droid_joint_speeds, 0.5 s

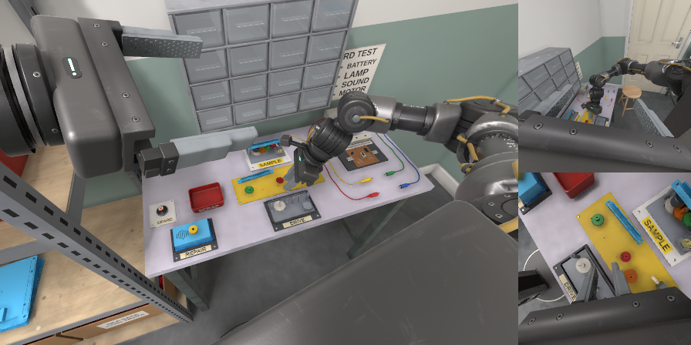R joints 52 62 -67 113 -61 -13 -110, 464 -312 62, 21 37 -91, 86 -51 0, 26. L joints 103 20 -57 140 -53 -16 -59, 321 -92 525, 11 -95 -30, -96 -3 -27, 110. Torso joints 725. Camera 117 -35 660, 55 -29 -78, -46 -89 0

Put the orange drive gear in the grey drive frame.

[-0.02, 0.03, 0.00, -0.23, 0.11, 0.04, -0.02, 0.77, 0.00, 0.00, 0.00, 0.00, 0.00, 0.00, 0.00, 0.00, 0.000]
